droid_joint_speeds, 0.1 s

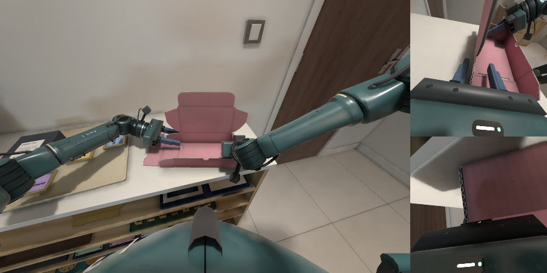R joints 108 25 -131 123 -146 70 -59, 485 -109 29, 74 -1 -67, 2 100 0, 9. L joints 61 44 -73 74 -35 61 -90, 522 108 39, -2 -95 -32, -100 2 1, 42. Torso joints 348. Base. Head 0 43. Camera 112 0 432, 73 0 -68, 0 -100 0

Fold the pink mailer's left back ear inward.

[0.00, 0.00, 0.00, 0.00, 0.00, 0.00, 0.00, 1.00, 0.42, 0.22, -0.33, 0.26, -0.57, 0.00, 0.53, 0.58, 0.000, 0.000, 0.000, 0.00, 0.00, 0.00]
